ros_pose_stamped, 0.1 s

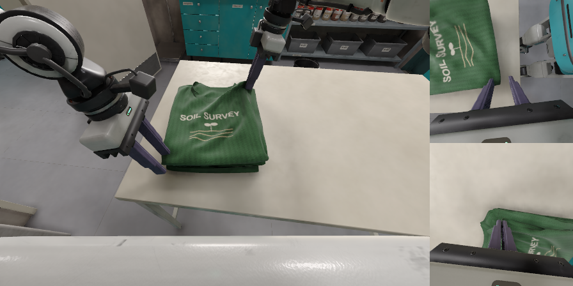R 616 -120 902, 0 18 -98, -100 1 0, 4. L 324 128 895, -3 -23 -97, -100 0 3, 42. Base. Head 0 55. Camera 142 0 1225, 58 0 -82, 0 -100 0
right_pose: {position: {x: 0.6164, y: -0.1198, z: 0.9016}, orientation: {x: -0.702, y: 0.706, z: 0.063, w: 0.064}}
right_gripper: {position: 0.0038}
left_pose: {position: {x: 0.3237, y: 0.1280, z: 0.8954}, orientation: {x: 0.704, y: -0.701, z: 0.068, w: 0.092}}
left_gripper: {position: 0.0425}
base: {forward: 0.0000, left: 0.0000, turn_left: 0.000}
head: {pan: -0.001, tilt: 0.958}

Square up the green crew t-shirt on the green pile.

right_pose: {position: {x: 0.6164, y: -0.1200, z: 0.9013}, orientation: {x: -0.702, y: 0.706, z: 0.063, w: 0.064}}
right_gripper: {position: 0.0055}
left_pose: {position: {x: 0.3282, y: 0.1279, z: 0.9117}, orientation: {x: 0.704, y: -0.701, z: 0.068, w: 0.092}}
base: {forward: 0.0001, left: 0.0000, turn_left: 0.000}
